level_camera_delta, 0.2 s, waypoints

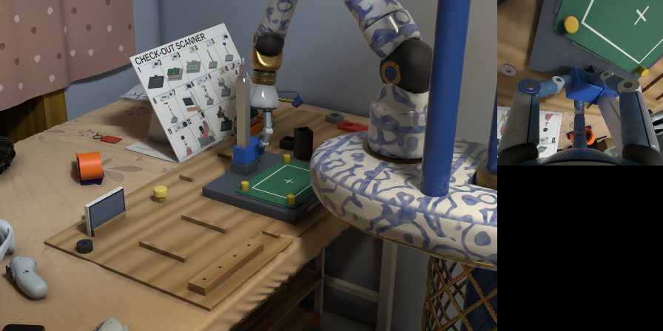R 12 739 1738, -13 97 -19, -56 -23 -80, 36, tips 0 -23 144, 24 12 145, -25 13 145. Base. Camera 829, 0 42 91, 100 1 0

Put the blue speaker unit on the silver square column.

R500500500500500500486t500501499i495498499m505498499 B500500500
